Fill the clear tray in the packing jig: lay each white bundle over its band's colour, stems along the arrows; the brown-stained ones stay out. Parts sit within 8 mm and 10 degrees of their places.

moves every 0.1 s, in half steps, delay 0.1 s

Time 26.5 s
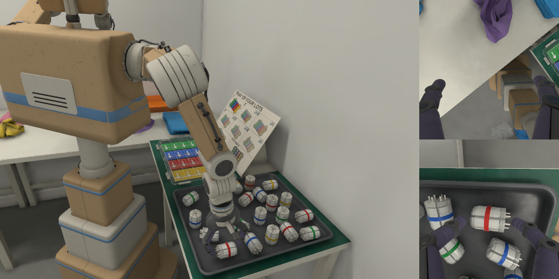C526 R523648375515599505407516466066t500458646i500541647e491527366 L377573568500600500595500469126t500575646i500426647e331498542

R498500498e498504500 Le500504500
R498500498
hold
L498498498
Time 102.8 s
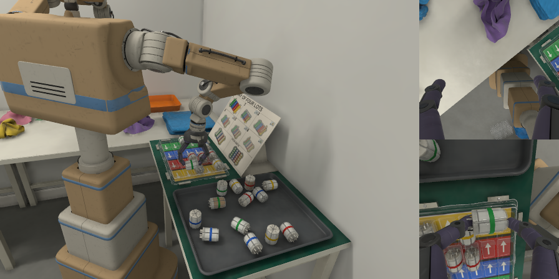C526 R490634472489599499401489490047t500468645i500532646e538542444 L377564568500600500595500469126t500575646i500426647e331489542

R487496612501558494500
R485496616499560494500
R485496612499558494500
R487496614499558494500e458500589
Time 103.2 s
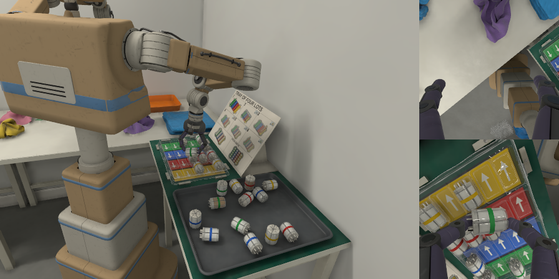C526 R487634498493600502406493534047t500468645i500532646e532545464 L377564568500600500595500469126t500575646i500426647e331489542

R487496612500558496500e452490588
R487496612500558496500e445486585
R487496614499558494500e437492582
R489498612499558494500e428498577
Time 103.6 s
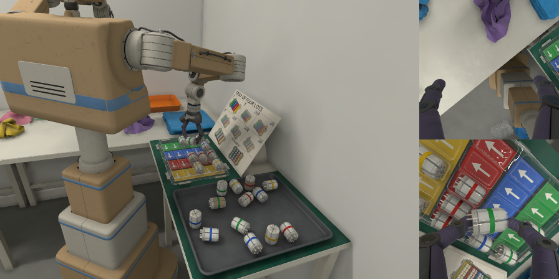C526 R485634523497600501429497570047t500468645i500532646e520543483 L377564568500600500595500469126t500575646i500426647e331489542

R489498610500558496500
R489500600500552496500
R491504584498544498500
R492508557500530498500
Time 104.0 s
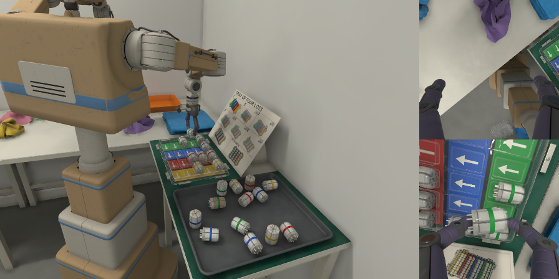C526 R483635542499600499456500590047t500468645i500532646e502543497 L377564568500600500595500469126t500575646i500426647e331489542

R497510530502516498500
R501508512502508498500
R502504502
hold
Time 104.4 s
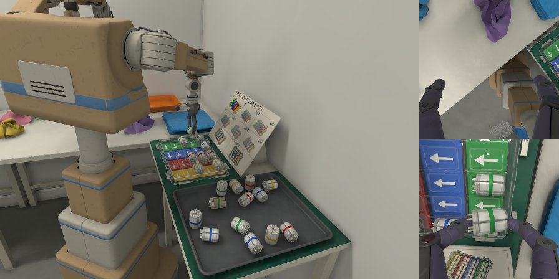C526 R483637547500600500464500593047t500468645i500532646e495544500 L377564568500600500595500469126t500575646i500426647e331489542

hold
hold
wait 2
R501498494
hold
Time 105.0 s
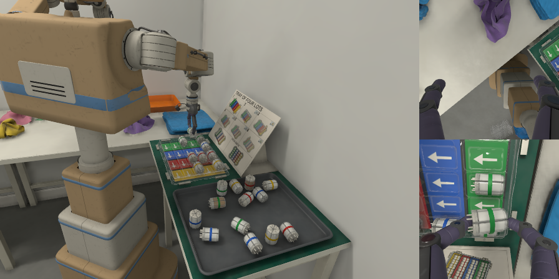C526 R483637547500600500464500593047t500468645i500532646e496545500 L377564568500600500595500469126t500575646i500426647e331489542

R499496494
hold
hold
R500506496
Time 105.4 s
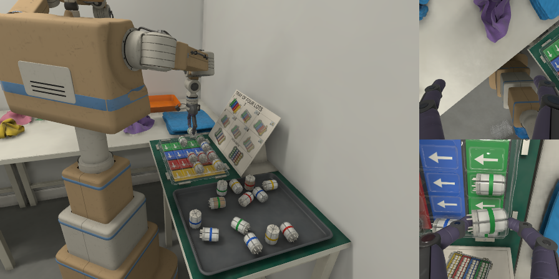C526 R483637547500600500464500593047t500468645i500532646e496545500 L377564568500600500595500469126t500575646i500426647e331489542

R499518494
R499528494
R500534496
R500530496
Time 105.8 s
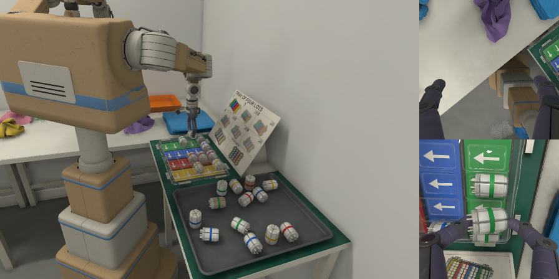C526 R483644546500600500464500593047t500468645i500532646e493548500 L377564568500600500595500469126t500575646i500426647e331489542

R499522494
R500514496
R500506496
R500502496
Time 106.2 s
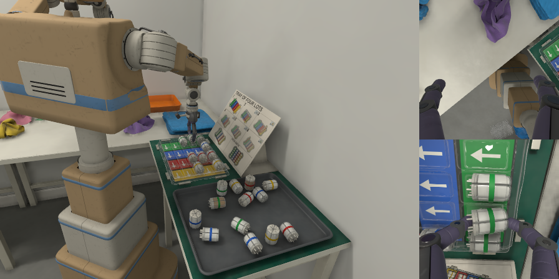C526 R483648546500600500464500593047t500468645i500532646e490551500 L377564568500600500595500469126t500575646i500426647e331489542

hold
R499496494
hold
hold
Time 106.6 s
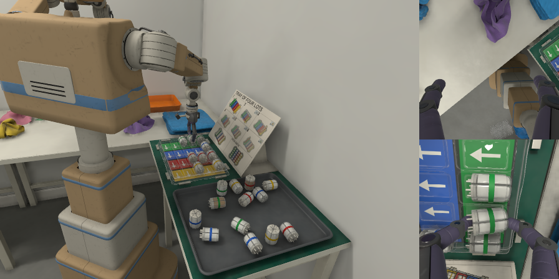C526 R483648546500600500464500593047t500468645i500532646e490551500 L377564568500600500595500469126t500575646i500426647e331489542

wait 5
R501496492t500505500i500492499
R503496488t500499500i500499500
R502496486t500498500i500502500
R503494488t500496500i500504500
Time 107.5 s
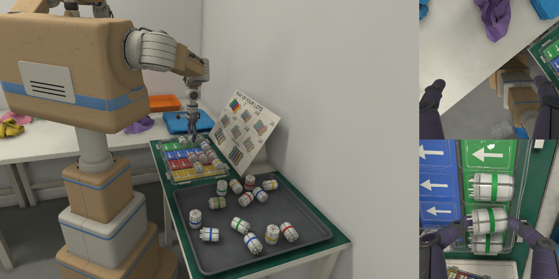C526 R484648545500600500464500593051t500466646i500534646e493551499 L377564568500600500595500469126t500575646i500426647e331489542

R503492490t500492500i500508500
R501490492
R501476492i500504500
R500458484498498502500
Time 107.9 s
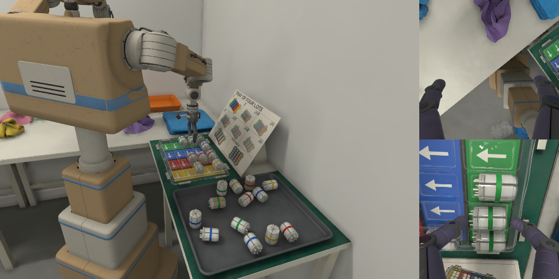C526 R484645544500600500464500593065t500459646i500541647e496550498 L377564568500600500595500469126t500575646i500426647e331489542

R504446451497490508500
R512448414494480515500e595472451
R517460385490474519500e598470438
R518480373488472519500e583478434
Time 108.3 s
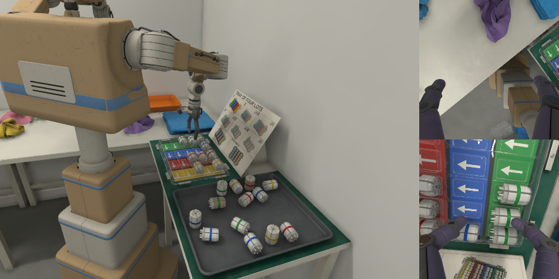C526 R486635525490599495450499587065t500459646i500541646e514544488 L377564568500600500595500469126t500575646i500426647e331489542

R517492367484470520500
R515498369482468520500
R515498367482468520500e547490438
R515500365482468520500e540482445
